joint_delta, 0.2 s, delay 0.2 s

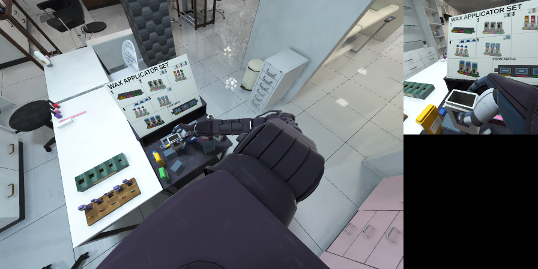R joints 0 55 -39 104 22 -13 85, 422 -177 171, 17 70 -69, 97 -24 0, 34, tips 13 13 105, 19 60 105, 5 60 105, -8 34 49, -18 33 45. Torso joints 816. Base. Head -44 61. Camera 98 -49 784, 35 -33 -87, -69 -72 0

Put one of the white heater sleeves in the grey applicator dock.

R841450142249689637435485t501509499i500497499m500496499r500501499l500501499 B500500500
